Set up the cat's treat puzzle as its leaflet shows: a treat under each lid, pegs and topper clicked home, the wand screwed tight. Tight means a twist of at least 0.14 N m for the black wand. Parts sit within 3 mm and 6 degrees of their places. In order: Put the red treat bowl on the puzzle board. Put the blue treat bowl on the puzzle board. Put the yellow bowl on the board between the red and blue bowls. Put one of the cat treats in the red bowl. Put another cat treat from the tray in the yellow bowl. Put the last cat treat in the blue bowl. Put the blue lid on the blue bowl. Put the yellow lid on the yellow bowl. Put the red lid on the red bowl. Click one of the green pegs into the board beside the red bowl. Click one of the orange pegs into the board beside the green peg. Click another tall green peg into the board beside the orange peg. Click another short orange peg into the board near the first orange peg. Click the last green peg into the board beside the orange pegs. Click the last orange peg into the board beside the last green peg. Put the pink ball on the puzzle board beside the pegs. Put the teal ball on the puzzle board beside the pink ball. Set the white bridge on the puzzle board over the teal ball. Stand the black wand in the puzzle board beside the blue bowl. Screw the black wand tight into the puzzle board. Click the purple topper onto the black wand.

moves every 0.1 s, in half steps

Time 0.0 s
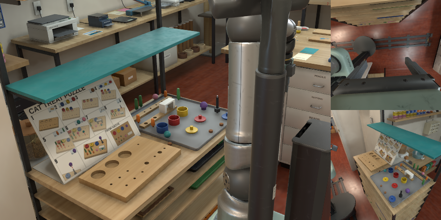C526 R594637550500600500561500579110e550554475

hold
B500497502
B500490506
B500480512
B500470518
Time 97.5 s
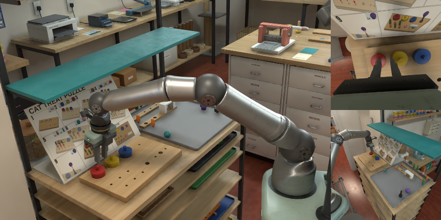C526 R438685542486599509560501580025e533611518

R548482590504496508500
R550486596504496508500
R550490596504494508500
R548490596506494508500
R548492596506496508500
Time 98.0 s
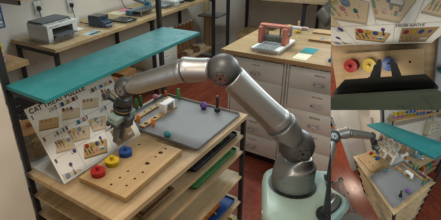C526 R451681569478597512556503583025e544599527

R550494596506496508500
R550494596504496508500
R548494596504496508500
R548496596506496508500
R550496596506496508500
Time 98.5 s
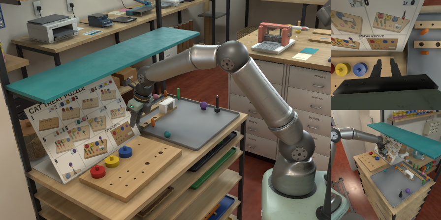C526 R464680595469594515552503585025e552593538

R550498598506496508500
R550498596506496508500
R550496596506496508500
R552498594504496508500e520500543
R552500594504496508500
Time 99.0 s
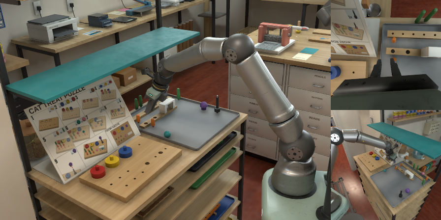C526 R478679622461590518548503588025e559592551

R552498594506496508500
R554496596506496508500
R554498594506496510500
R552500594506496510509
R554500594506496508500
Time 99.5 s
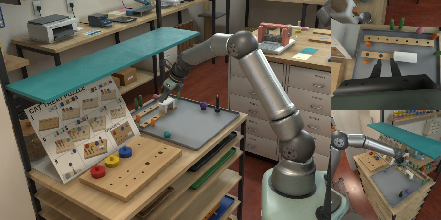C526 R493678648453586521544503590032e566594566

R552502594506496508500
R552502594506496508500
R552506596506496508500
R550510594506496508500
R546514592508496508500
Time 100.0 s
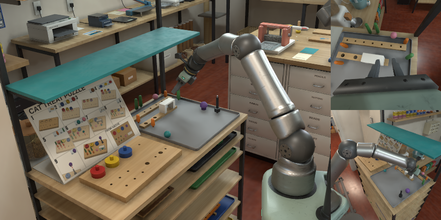C526 R507680675446581523540501592034e572602583

R540516586508496510500
R531522573506498508500
R519526557e502542542
R508522536502500502500e497532528
hold
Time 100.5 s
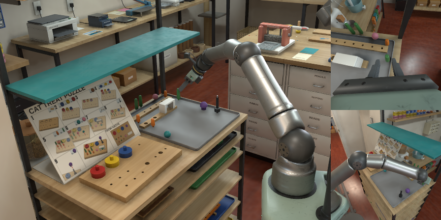C526 R514686692441577524538500592034e575613596

R502502504
R500498500500500500500
R500500500
hold
R492510502
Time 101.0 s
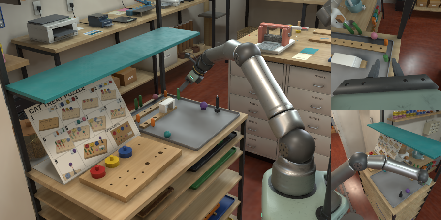C526 R515686693441577525538500592034e576613596

R480526509
R473534511
R476528509
R484518505
R490512504
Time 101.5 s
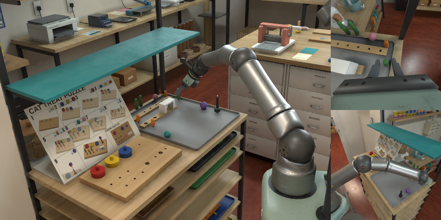C526 R509692695441577524538500592034e572619599

R496508502
hold
hold
R500498500500500500466
hold
